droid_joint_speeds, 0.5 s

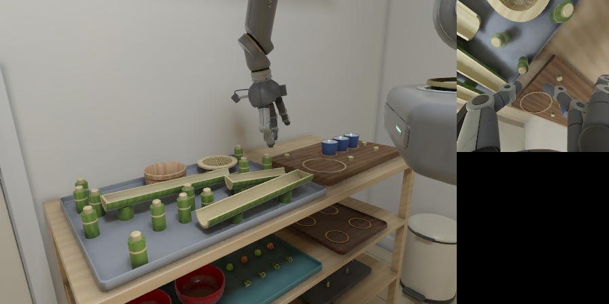R joints 22 44 -27 101 -1 50 24, 428 -403 124, -16 -9 -98, 2 -100 9, 40, tips 0 -34 175, 30 122 159, 0 30 177, -30 120 161. Torso joints 844. Base. Camera 240 514 355, 33 -90 -29, -94 -33 -4

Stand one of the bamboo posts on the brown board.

[-0.27, 0.17, 0.00, -0.25, -0.02, 0.32, 0.33, 0.72, 0.000, 0.000, 0.000, 0.000, 0.000, 0.000, 0.000, 0.000, 0.000, 0.000, 0.000, 0.000, 0.000, 0.000, 0.000, 0.000]
